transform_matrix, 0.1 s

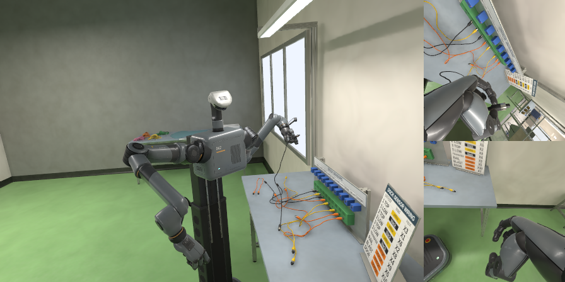R 423 -450 194, -38 17 -91, 89 34 -30, 12, tips 18 26 107, 26 66 109, 6 44 75, -13 40 67. L 224 450 476, 77 -62 16, -23 -3 97, 1, tips 16 -33 107, 25 -56 110, 6 -44 64, -13 -42 57. Base. Camera 1200 -887 849, -79 57 -22, 60 79 -9
right matrix: -0.257 0.890 -0.377 0.423 0.925 0.340 0.171 -0.450 0.280 -0.305 -0.910 0.194; gripper: 0.012; thumb: 0.018 0.026 0.107; index: 0.026 0.066 0.109; middle: 0.006 0.044 0.075; ring: -0.013 0.040 0.067
left matrix: 0.600 -0.226 0.767 0.224 0.783 -0.030 -0.622 0.450 0.164 0.974 0.158 0.476; gripper: 0.001; thumb: 0.016 -0.033 0.107; index: 0.025 -0.056 0.110; middle: 0.006 -0.044 0.064; ring: -0.013 -0.042 0.057
base: 0.000 0.000 0.000

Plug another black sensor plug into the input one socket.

right matrix: -0.257 0.890 -0.378 0.424 0.925 0.340 0.171 -0.450 0.280 -0.305 -0.910 0.194; gripper: 0.013; index: 0.026 0.067 0.109; middle: 0.006 0.044 0.074; ring: -0.013 0.040 0.068
left matrix: 0.489 -0.040 0.871 0.208 0.864 -0.116 -0.490 0.489 0.121 0.992 -0.022 0.426; gripper: 0.000; thumb: 0.019 -0.044 0.102; index: 0.024 -0.044 0.102; ring: -0.013 -0.041 0.057
base: 0.000 0.000 -0.001
